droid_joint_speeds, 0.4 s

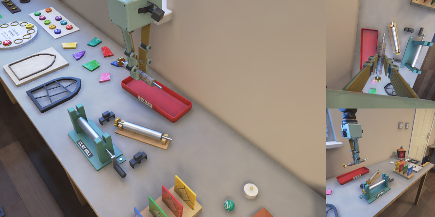R joints -32 50 85 1 47 -63, 776 471 172, -3 -1 -100, -100 -8 3, 23. Torso joints 155. Camera 390 -100 702, 45 53 -72, 76 -65 0

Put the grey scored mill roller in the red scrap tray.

[0.06, 0.29, -0.38, 0.01, 0.09, -0.12, 1.00, 0.000]
